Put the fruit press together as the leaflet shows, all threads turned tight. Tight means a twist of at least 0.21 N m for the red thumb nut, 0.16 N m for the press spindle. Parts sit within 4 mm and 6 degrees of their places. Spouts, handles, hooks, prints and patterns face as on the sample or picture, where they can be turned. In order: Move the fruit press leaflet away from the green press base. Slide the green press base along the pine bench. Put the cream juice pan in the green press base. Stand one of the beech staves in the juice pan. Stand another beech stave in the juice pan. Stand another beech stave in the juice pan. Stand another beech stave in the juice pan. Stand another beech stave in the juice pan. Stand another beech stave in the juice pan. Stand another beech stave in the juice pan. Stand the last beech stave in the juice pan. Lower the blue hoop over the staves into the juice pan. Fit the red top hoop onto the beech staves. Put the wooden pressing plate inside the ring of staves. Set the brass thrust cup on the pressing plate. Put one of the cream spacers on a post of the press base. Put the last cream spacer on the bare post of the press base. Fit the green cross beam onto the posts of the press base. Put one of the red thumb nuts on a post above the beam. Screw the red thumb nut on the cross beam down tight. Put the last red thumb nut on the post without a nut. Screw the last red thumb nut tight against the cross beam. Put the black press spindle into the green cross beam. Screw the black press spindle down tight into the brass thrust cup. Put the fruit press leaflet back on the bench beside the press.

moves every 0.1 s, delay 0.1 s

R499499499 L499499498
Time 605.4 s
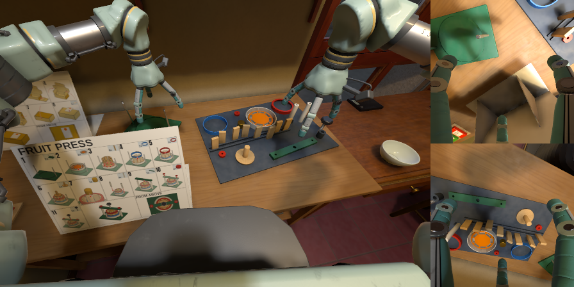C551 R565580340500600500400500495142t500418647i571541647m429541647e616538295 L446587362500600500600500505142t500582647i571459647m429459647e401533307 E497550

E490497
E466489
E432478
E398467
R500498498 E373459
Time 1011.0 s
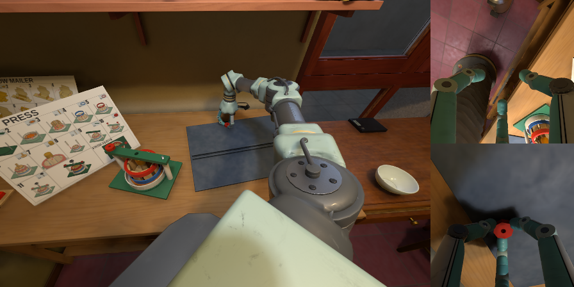C547 R513641418500600500437500422025t500481646i518511647m482510646e549566358 L364593244500600500414500551060t500538647i533481647m467481646e368547174 E451546

hold
hold
R500491499
R499483498
R498469497500497499500
R496460493500492499500
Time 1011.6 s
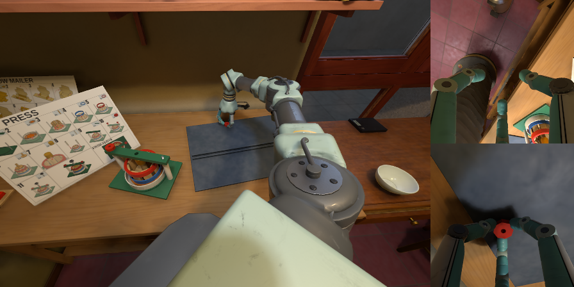C547 R513639418499600500437500422025t500481646i518511647m482510646e550565358 L364593244500600500414500551060t500538647i533481647m467481646e368547174 E451546

R493458487500481500500
R489462479500469500500
R486468470500457500500
R482471464500448500500
R481473461500443500500
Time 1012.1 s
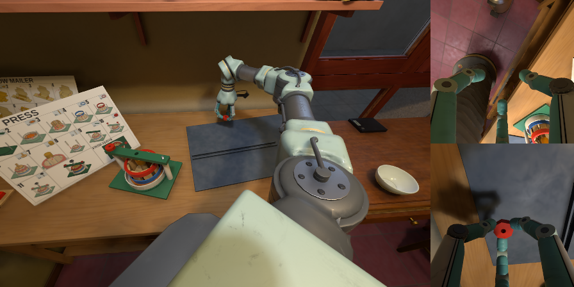C547 R510624412500600500464500407025t500481646i518511647m482510646e555558357 L364593244500600500414500551060t500538647i533481647m467481646e368547174 E451546

R480475460500441500500
R480476459499440500500
R480476458499440500500
R480477459499440500500
R480477460500440500500
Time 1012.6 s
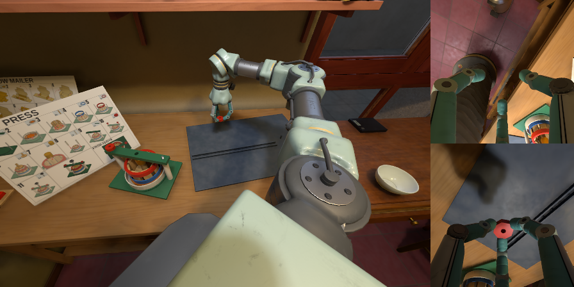C547 R501613396500600500546500411025t500481646i518511647m482510646e560554356 L364593244500600500414500551060t500538647i533481647m467481646e368547174 E451546

R479479460500440500500m517493492
R478480461500439500500
R477481462500439500500
R476482462500440500500
R475483463500440500500e481487505
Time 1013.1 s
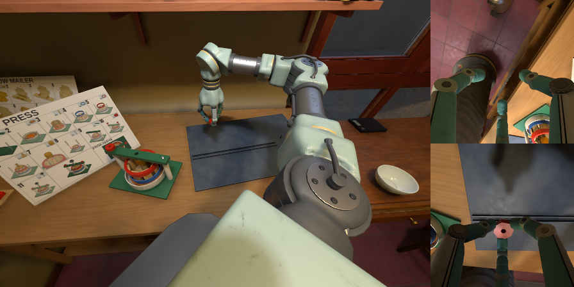C547 R492605380500600501598500480025t500481646i519511647m482511646e559550356 L364593244500600500414500551060t500538647i533481647m467481646e368547175 E451546

R474484463499440500500e480485505
R474486465499439499500
R473487465500440500500
R472489466500440500500
R470490467500440500500
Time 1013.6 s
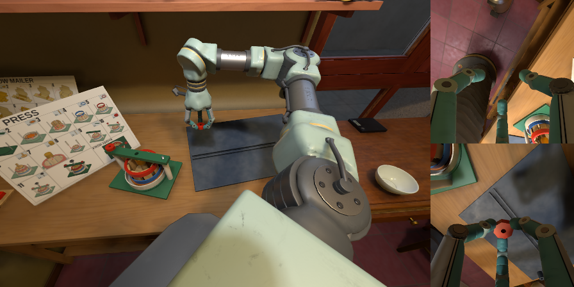C547 R481599365501600500578499563025t500481646i519511647m482511646e551544358 L364593244500600500414500551060t500538647i533481647m467481646e368547175 E451546

R469492468500439500500
R468493469499439500500
R468494469499440500500
R468494469500440500500
R468495469500440500500
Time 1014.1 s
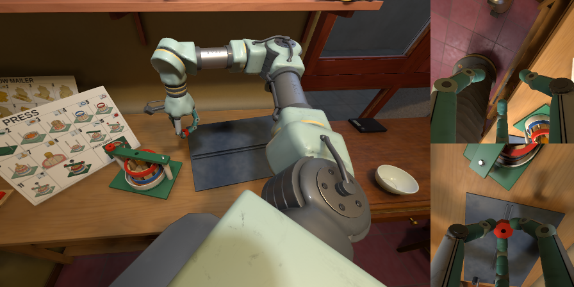C547 R468596351501600500500500600025t500481646i519511647m482511646e538539360 L364593244500600500414500551060t500538647i533481647m467481646e368547175 E451546

R468495470500440500500
R470494472499444500500
R473494474499449500500
R479504478500458501500
R485515483500468501500
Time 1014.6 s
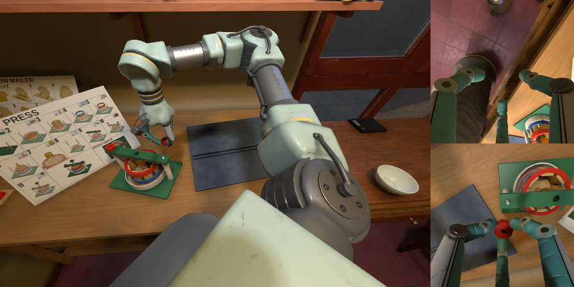C547 R455594339501600500425501567025t500481646i519511647m482511646e523534359 L364593244500600500414500551060t500538647i533481647m467481646e368547175 E451546

R492523489500481501500
R497522495500491500500
R500515498500497500500
hold
hold
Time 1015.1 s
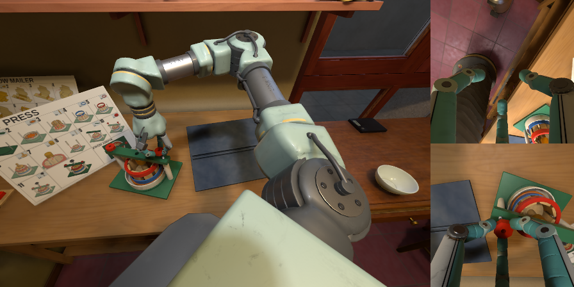C547 R451602335501600500409500541025t500481646i519511647m482511646e517536359 L364593244500600500414500551060t500538647i533481647m467481646e368547175 E451546

hold
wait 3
R502499501
hold
hold
hold
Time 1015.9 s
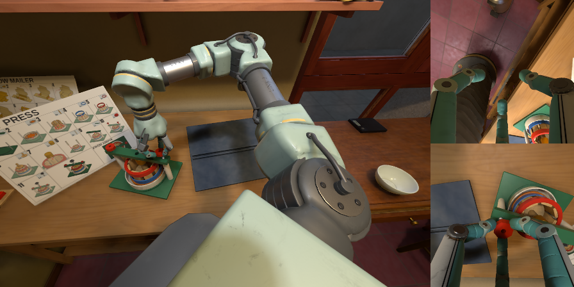C547 R451603335500600500409500542025t500481646i519511647m482511646e517537359 L364593244500600500414500551060t500538647i533481647m467481646e368547175 E451546

hold
R502500499
R503501499
R504503498
R504504498
R504505498i482491490
R503505499
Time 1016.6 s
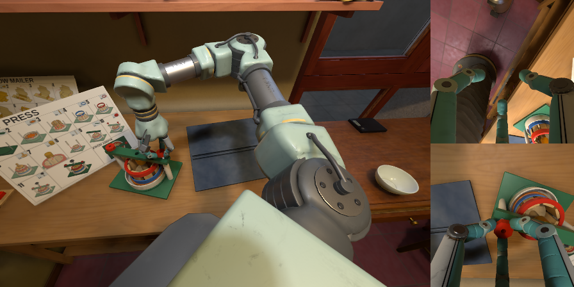C547 R452604335500600500409500541025t500481646i519511647m482511646e517537359 L364593244500600500414500551060t500538647i533481647m467481646e368547175 E451546

R502505499
R501505500
R501504499
hold
hold
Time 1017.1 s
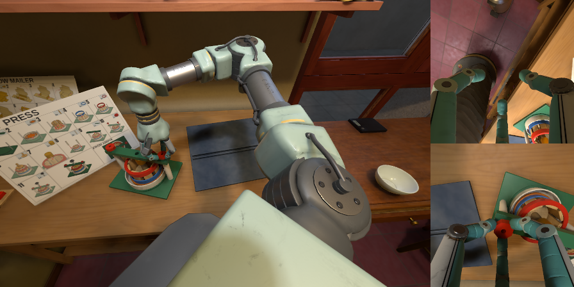C547 R452606335500600500409500542025t500481646i519511646m482511646e518539359 L364593244500600500414500551060t500538647i533481647m467481646e368547175 E451546

R501499500
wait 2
R501499500500509500500
R501500500500527500500
R501500499500544500500
R501501499500553500500
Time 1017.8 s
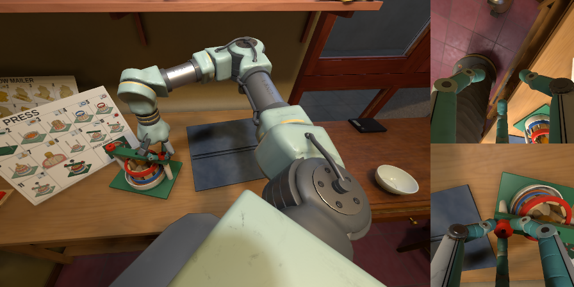C547 R452607335500600500417500556025t500481646i519511646m482511646e517540359 L364593244500600500414500551060t500538647i533481647m467481646e368547175 E451546

R501501499500556500500
R501500500500556500500
R501500500500557500500
R501500500500557500500
R501500500500557500500
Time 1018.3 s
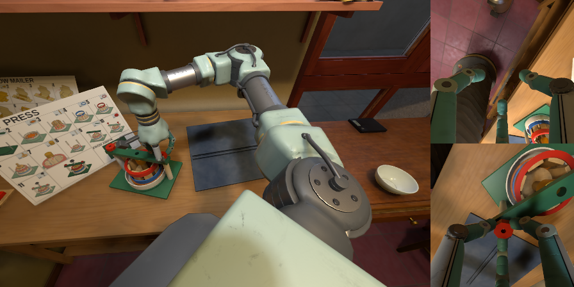C547 R452607335500600500483500599025t500481646i519511646m482511646e517544360 L364593244500600500414500551060t500538647i533481647m467481646e368547175 E451546

R501500500500556500500
R501501501500556500500
R501501501500556500500
R501500501500557500500
R501500501500557499500
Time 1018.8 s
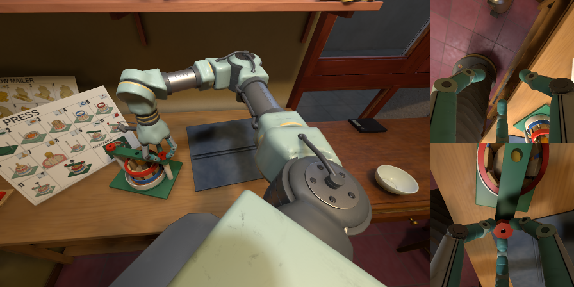C547 R451607335500600500561500579025t500481646i519510646m482511646e517548361 L364593244500600500414500551060t500538647i533481647m467481646e368547175 E451546

R501500501500557499500
R502501501500556499500
R502500501501556500500
R502500501501556500500
R502500501501557500500
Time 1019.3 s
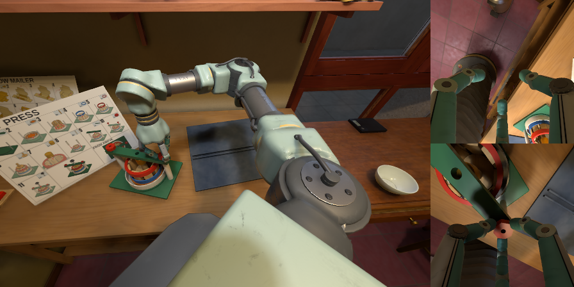C547 R451607335500600500600500509025t500481646i518510646m482510646e517552361 L364593244500600500414500551060t500538647i533481647m467481646e368547175 E451546

R502501501500557500500
R503501501500557500500
R503500501500556499500
R503500501500556499500
R503501501500556499500
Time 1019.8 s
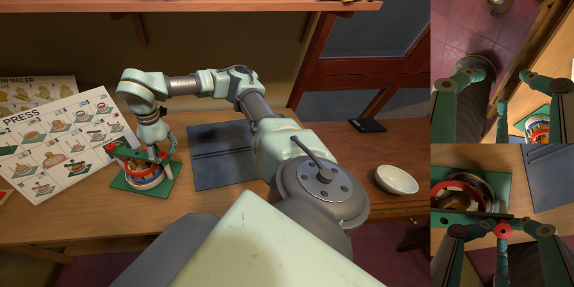C547 R451607335500600500574500433025t500481646i518511646m482510646e517558361 L364593244500600500414500551060t500538647i533481647m467481646e368547175 E451546

R503501500500557500500
R503500500501557500500
R503500500500557500500
R503501500500556499500
R503501500500556499500
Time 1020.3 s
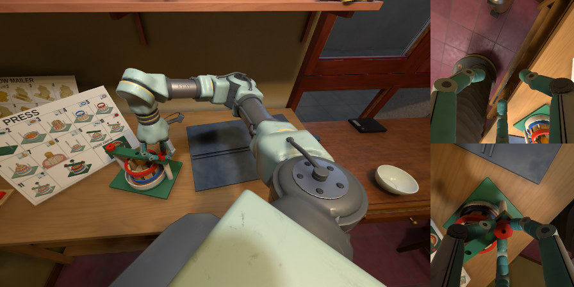C547 R451607335500600500501500400025t500481646i518511646m482511646e516563360 L364593244500600500414500551060t500538647i533481647m467481646e368547175 E451546

R503500499500556499500
R503500499500556500500
R503500499500556500500
R503500499500556500500
R502501499500557499500
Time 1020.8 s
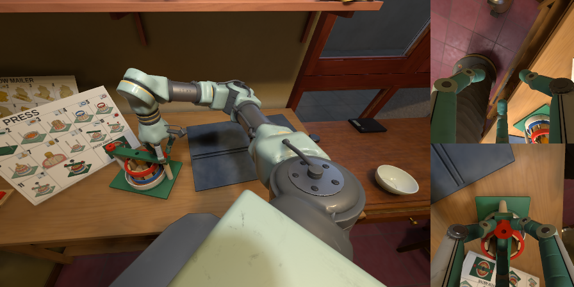C547 R452607335500600500428500431025t500482646i518511646m482511646e515569359 L364593244500600500414500551060t500538647i533481647m467481646e368547175 E451546

R502500499500557499500
R502500499500557499500
R502500499501546500500
R501500499501529500500
hold
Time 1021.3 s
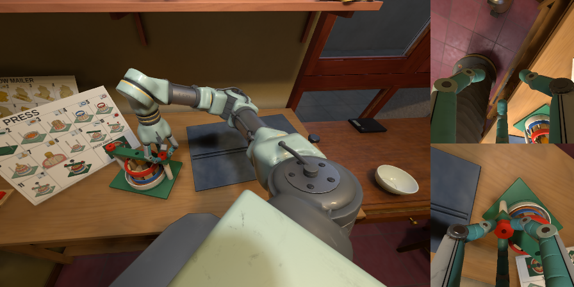C547 R452607335501600500400501502025t500482646i519511646m483511646e513574358 L364593244500600500414500551060t500538647i533481647m467481646e368547175 E451546

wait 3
Rt500506497i491495496m509496496
Rt500501500i499500500m501500500
R501499500t500498500i501501500m499501500
R500497500499495501500t500497500i502501500m498501500e502493502
R500497500499477501500t500496500i503502500m497502500e505479505
R500497500500456501500t500494500i504502500m495502500e507467507
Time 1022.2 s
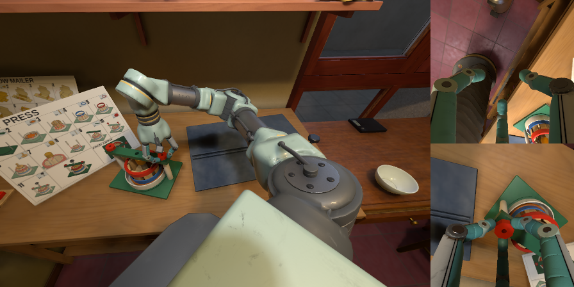C547 R452607335501600500400501507029t500479646i521512647m481512647e513574358 L364593244500600500414500551060t500538647i533481647m467481646e368547175 E451546

R501497499500440500500t500495500
R501498499500434500500t500496500i501501500
R501498499499433500500
R501499500499433501500
R501499500500432501500
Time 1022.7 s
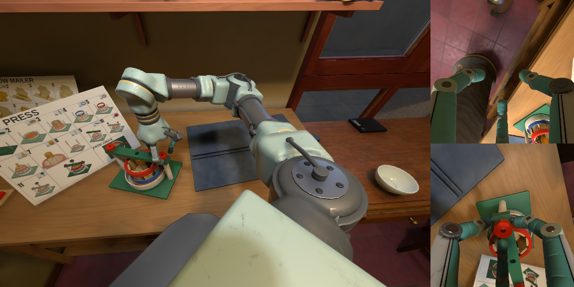C547 R452606335501600500424500435039t500473646i524514647m476514647e516562360 L364593244500600500414500551060t500538647i533481647m467481646e368547175 E451546

R501499500500432501500
R501498499500432501500
R501498499500433500500
R501499499500433501500
R501499500500432501500
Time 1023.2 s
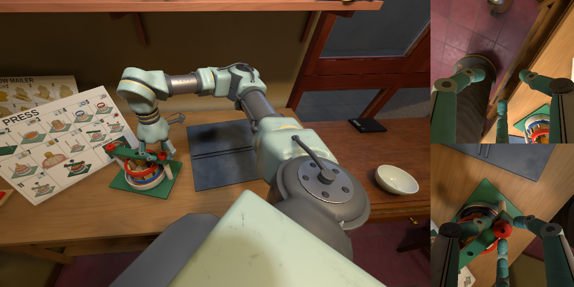C547 R452606335500600499513499401040t500472646i524514647m476514647e517555360 L364593244500600500414500551060t500538647i533481647m467481646e368547175 E451546

R501499500500432501500
R501498500500432500500
R501498499501433501500
R501499499500432501500
R501499499500432501500
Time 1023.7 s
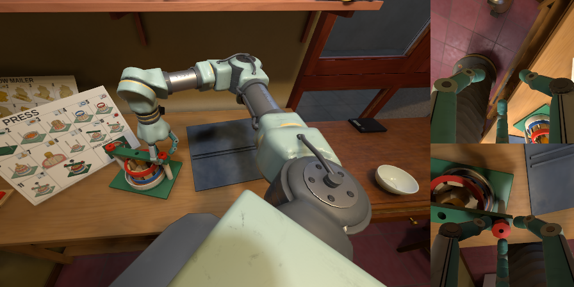C547 R452606335500600500590500456040t500472646i524514647m476514647e518549360 L364593244500600500414500551060t500538647i533481647m467481646e368547175 E451546

R501499500500432500500
R501499499500433500500
R501499499500433500500
R501498499500432501500
R501498500500432501500
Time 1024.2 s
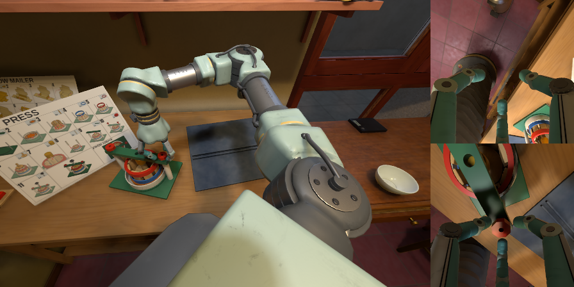C547 R452607335501600500586500551040t500472646i524514647m476514647e518544360 L364593244500600500414500551060t500538647i533481647m467481646e368547175 E451546

R501498500500432501500
R501499499500432500500
R501499499500432501500
R501499499500432501500
R501499500500433501500
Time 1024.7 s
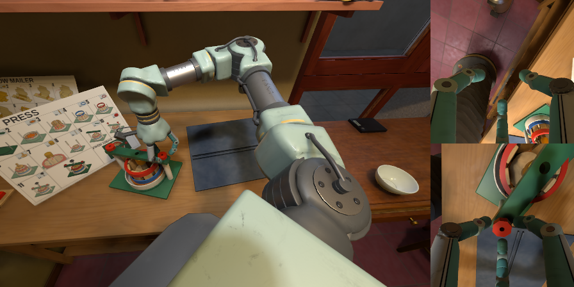C547 R452606335500600500505500600040t500472646i524514647m476514647e517539359 L364593244500600500414500551060t500538647i533481647m467481646e368547175 E451546

R501499500500433500500
R501499499500432500500
R501499499500435500500
R501499499500454500500
hold
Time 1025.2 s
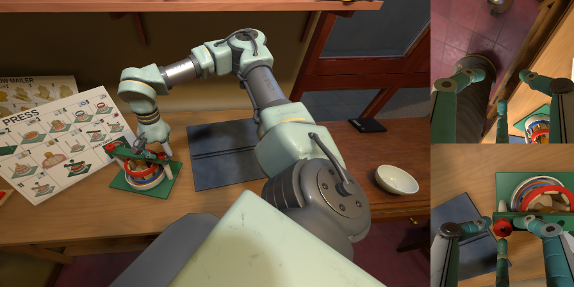C547 R452607335500600499420501559040t500472646i524514647m476514647e517535358 L364593244500600500414500551060t500538647i533481647m467481646e368547175 E451546

R501499500500492500500
hold
hold
hold
R501498499t500504500i497498500m503498500
R501497499t500508500i493496500m507496500
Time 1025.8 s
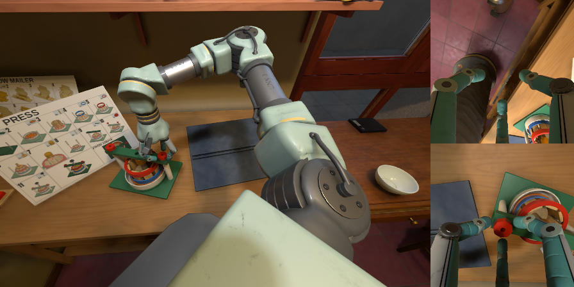C547 R452607335500600499409501540040t500472646i524514647m476514647e517534358 L364593244500600500414500551060t500538647i533481647m467481646e368547175 E451546

R501497499500501501500t500503499i495497498m505497498
R501498499500505500500t500502500i498498500m502498500
R501499499500523500500t500499500i501500500m504497500
R502499499500545500500t500499501m503498501
R501499499500561500500i499500500m500499500
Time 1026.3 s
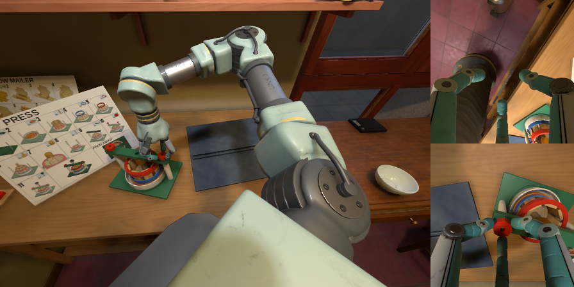C547 R452606335500600499412501547030t500477646i521512647m481511646e517534358 L364593244500600500414500551060t500538647i533481647m467481646e368547175 E451546

R502499499500568500500t500505498i493496497m506496497
R501499499500569499500t500510496i487492494m512492493
R501499499500570500500t500513495i484490492m516490491
R501499499500570500500
R501499499500570500500i484492492m514492492
